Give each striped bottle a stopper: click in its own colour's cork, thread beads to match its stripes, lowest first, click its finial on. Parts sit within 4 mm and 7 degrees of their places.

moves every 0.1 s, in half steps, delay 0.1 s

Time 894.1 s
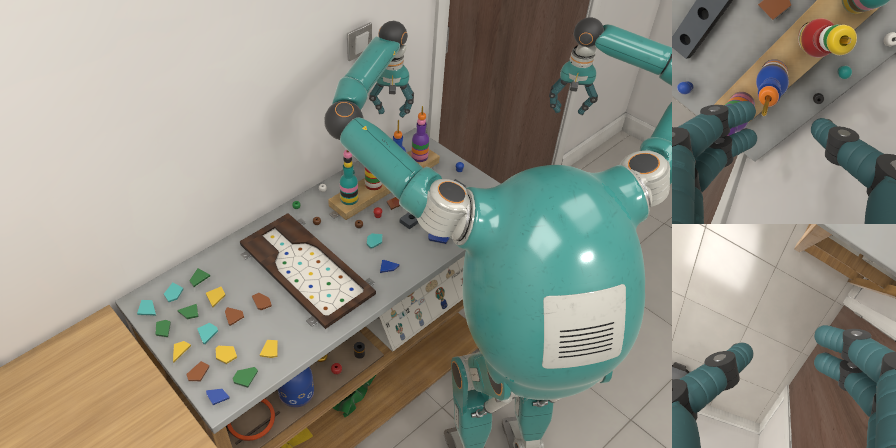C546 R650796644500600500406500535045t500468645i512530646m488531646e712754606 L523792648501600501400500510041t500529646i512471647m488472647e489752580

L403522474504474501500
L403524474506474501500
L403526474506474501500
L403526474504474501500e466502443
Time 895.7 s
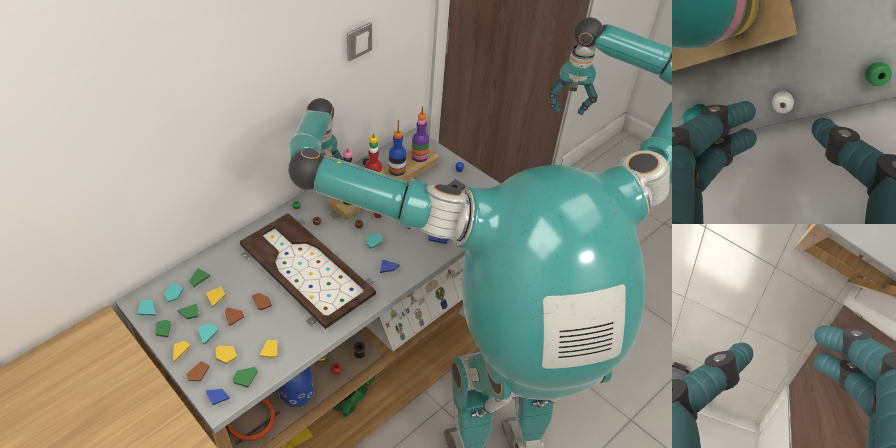C546 R649796644500600500406500535045t500468645i512530646m488531646e712753606 L476840635497600509406500466041t500530646i512471647m488471647e471766556

L500500500
hold
L500502502
L495516511500498502500e506502512
L492532519
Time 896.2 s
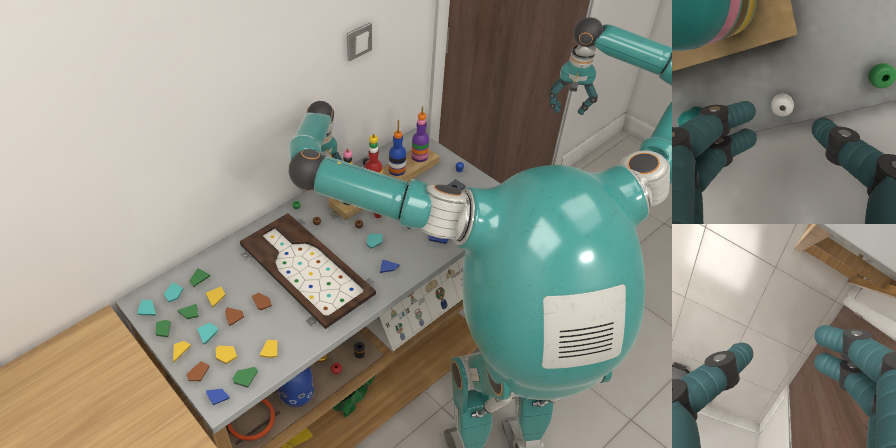C546 R649796644500600500406500535045t500468645i512530646m488531646e712753606 L476841635497600509406500466041t500530646i512471647m488471647e471766556

L492538515
L497540503
L500524500502500500500
L500508500
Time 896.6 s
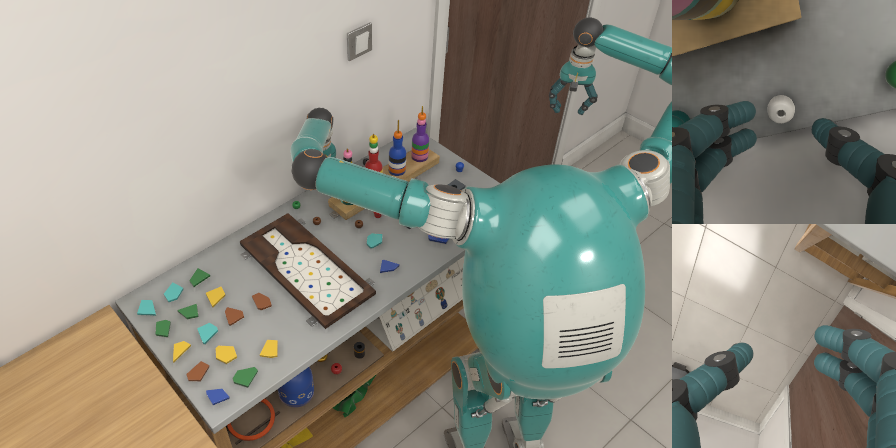C546 R649796644500600500406500535045t500468645i512530646m488531646e712753606 L475849638496600509406500465041t500530646i512471647m488471647e473769560

hold
hold
L500506500t500495500i500505500m500505500
L500514500
L500518500t500495500i500505500m500505500
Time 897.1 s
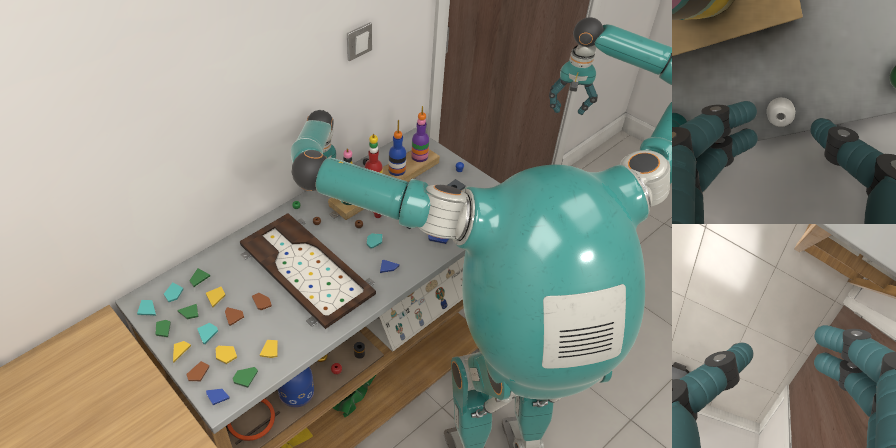C546 R649796644500600500406500535045t500468645i512530646m488531646e712753606 L475850638496599510406500465035t500526646i512474647m488475647e473770560

L500520502t500495500i500505500m500505500
L498520500t500495500i500505500m500505500
L498516500t500495500i500505500m500505500
L500508500t500495500i500505500m500505500
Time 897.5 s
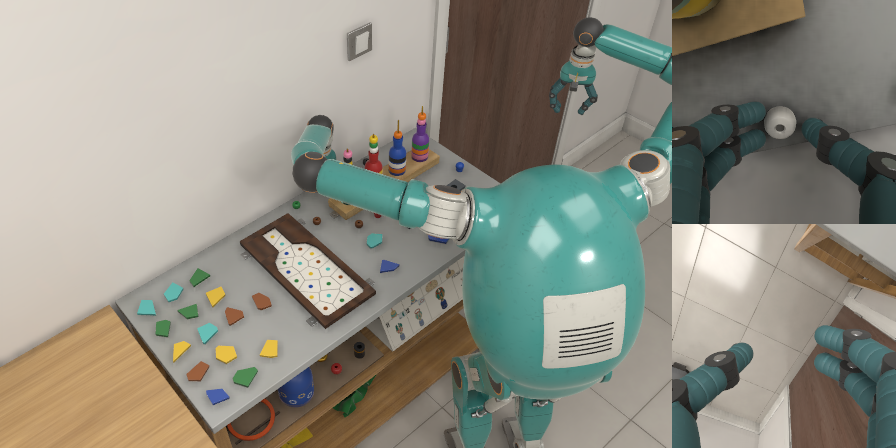C546 R649796644500600500406500535045t500468645i512530646m488531646e712753606 L475854638496599510406500465024t500521646i512480647m488480647e473772561

Lt500495500i500505500m500505500
Lt500495500i500505500m500505500
Lt500495500i500505500m500505500
Lt500499499i500501499m500501499
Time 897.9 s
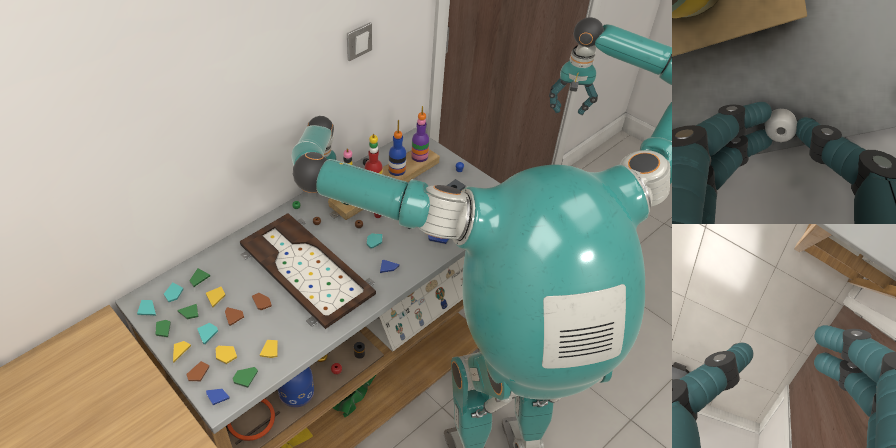C546 R650796644500600500406500535045t500468645i512530646m488531646e712753606 L475855638496599510406500465016t500517646i512483647m488484647e473772561

Lt500494497i500505498m500504498
L498500500t500489495i500508497m500508497
L500492500t500487495i500510497m500510497
L500474500m500510496
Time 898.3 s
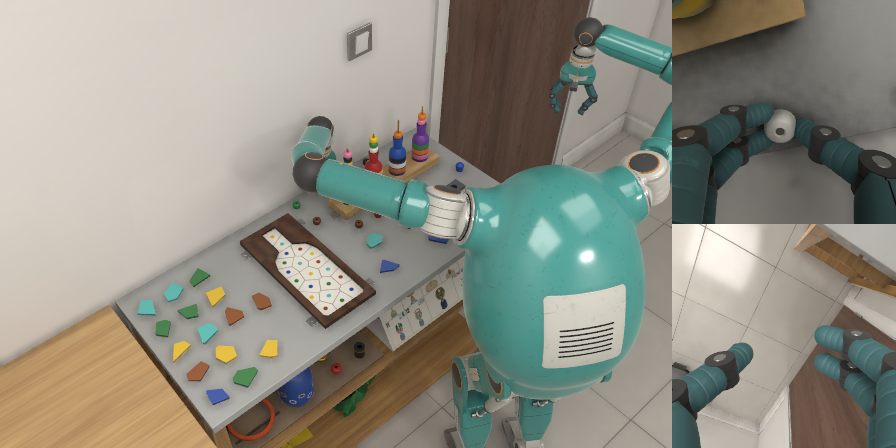C546 R649796644500600500406500535045t500468645i512530646m488531646e712753606 L475854638496599510406500465013t500515645i512485646m488485646e473772561

L500452500
L500428500m500510496
L502408500
L506400499
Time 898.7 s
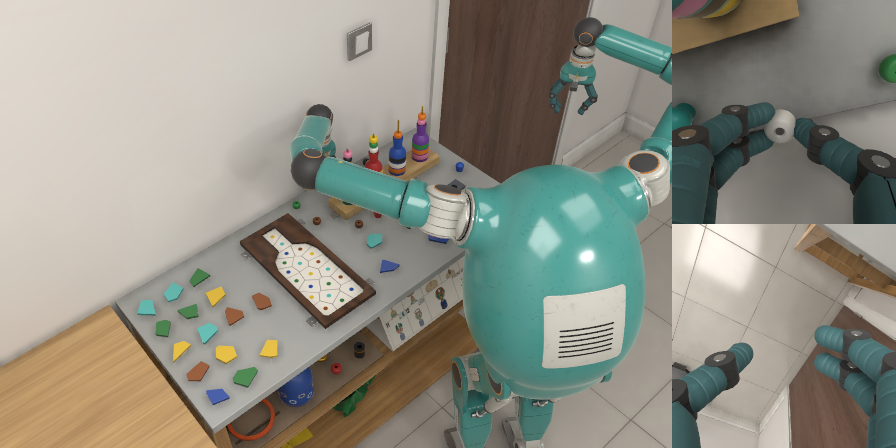C546 R649796644500600500406500535045t500468645i512530646m488531646e712753606 L475842638496599510406500465012t500515645i512485646m488485646e472768559

L512400501
L520402503
L531406507e508466508
L545412510
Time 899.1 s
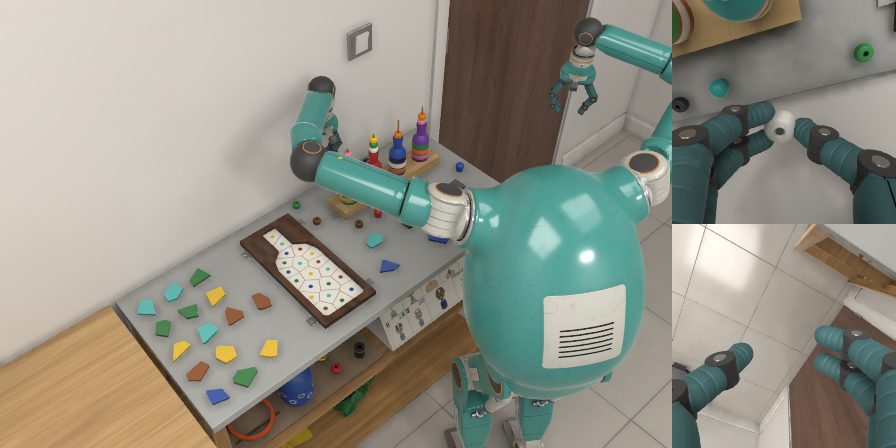C546 R649796644500600500406500535045t500468645i512530646m488531646e712753606 L479817639496599510406500465012t500515645i512485646m488485646e473759558

L557420511
L569432514
L578440516
L586454518
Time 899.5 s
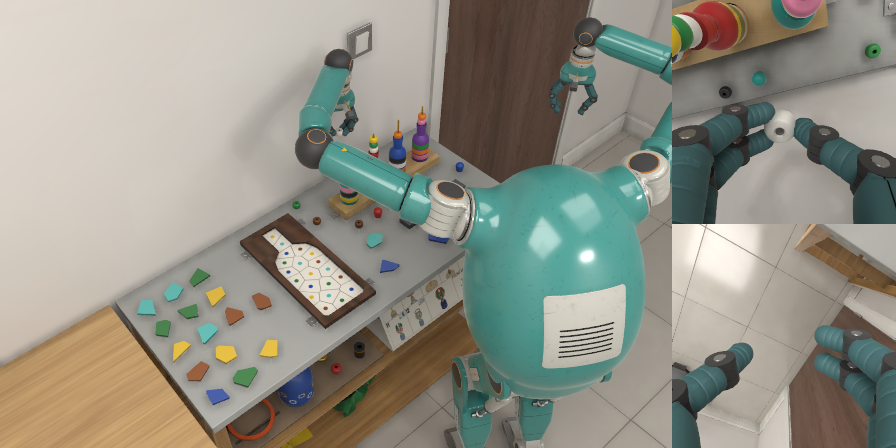C546 R649796644500600500406500535045t500468645i512530646m488531646e712753606 L494801642496599510406500465012t500515645i512485646m488485646e477754564

L592464519
L596476520
L596484520e536488547
L596488520e541486546
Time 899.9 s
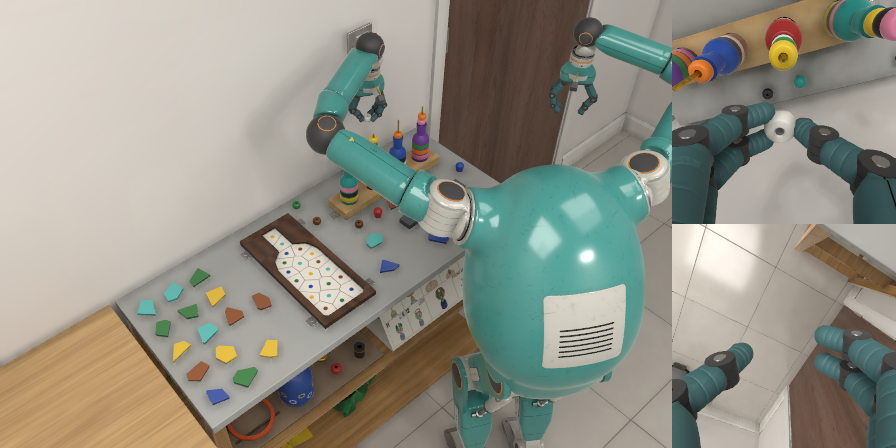C546 R649796644500600500406500535045t500468645i512530646m488531646e712753606 L515795646496599510406499465012t500515645i512485646m488485646e484752574

L592490519
L573492515
L547496511
L523496505
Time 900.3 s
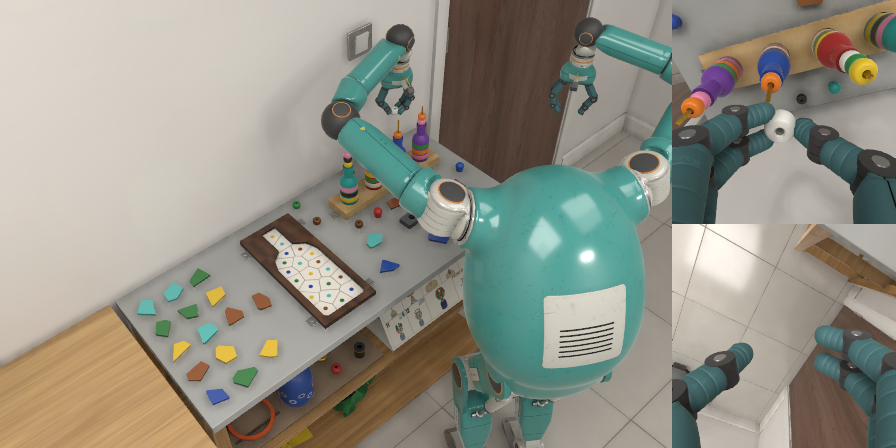C546 R650796644500600500406500535045t500468645i512530646m488531646e712753606 L531794649496599509406499465012t500515645i512485646m488485646e492750582

hold
hold
hold
hold
L500512502497500495500
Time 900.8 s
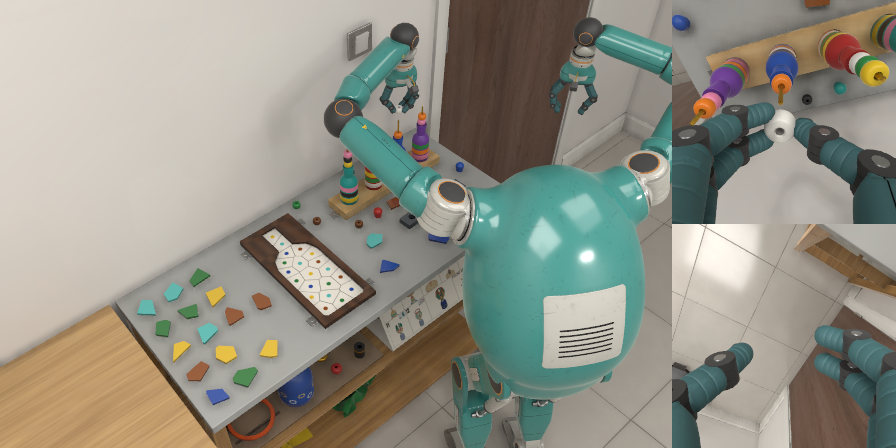C546 R649796644500600500406500535045t500468645i512530646m488531646e712753606 L532793649496599510406500465012t500515645i512485646m488485646e493750583

L500522502494500490500
L500528502496500493500
L500530502497500495500
L500528500
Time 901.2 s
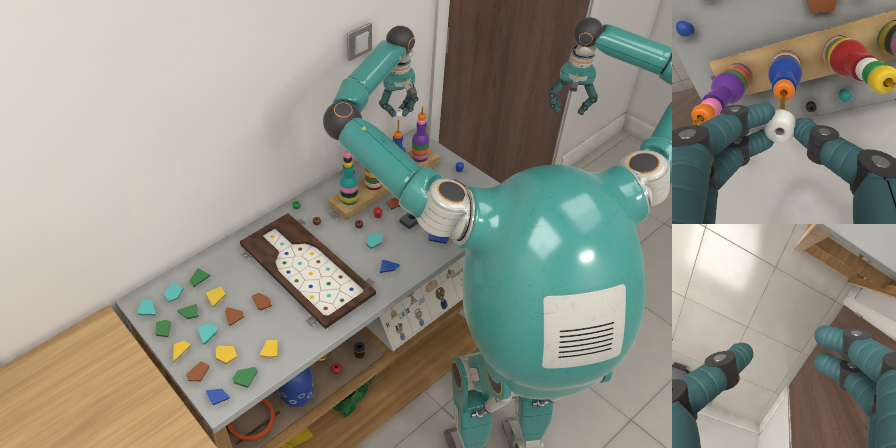C546 R649796644500600500406500535045t500468645i512530646m488531646e712753606 L532797650500600507406503465012t500515645i512485646m488485646e492753583

L500524500
L498532500
L500542500
L500544500
